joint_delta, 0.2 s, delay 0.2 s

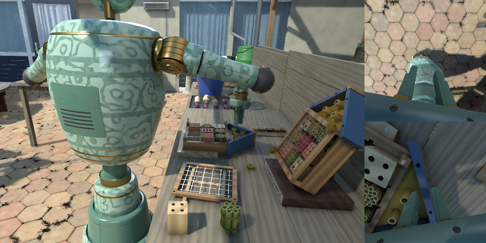R joints 58 66 -65 94 105 -97 -5, 446 -424 102, 0 -1 -100, 87 -50 0, 24. L joints 25 63 -24 128 117 -130 -54, 343 330 162, 0 -1 -100, 54 -84 0, 29. Torso joints 383. Base. Camera -720 -554 514, 88 32 -34, 35 -94 1

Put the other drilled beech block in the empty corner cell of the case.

R549519509528565424541500 L500500500500500500500500
